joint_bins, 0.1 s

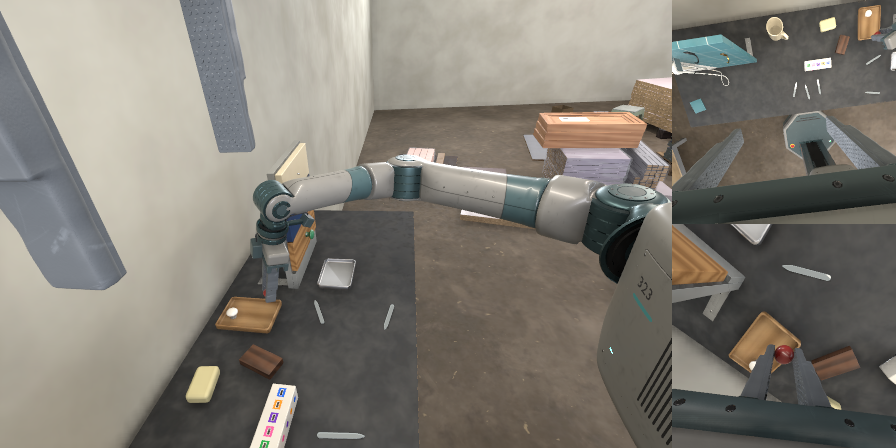R joints 87 37 -80 79 77 -87 11, 766 -273 110, 22 0 -97, -50 86 -12, 29. L joints 154 11 -139 47 -27 116 -158, 561 200 625, 0 0 -100, 0 -100 0, 128. Torso joints 607. Base. Camera 449 355 691, 18 -84 -51, -98 -16 -8

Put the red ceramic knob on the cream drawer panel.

128 136 128 146 121 132 129 0 128 128 128 128 128 128 128 255 128 128 128 128
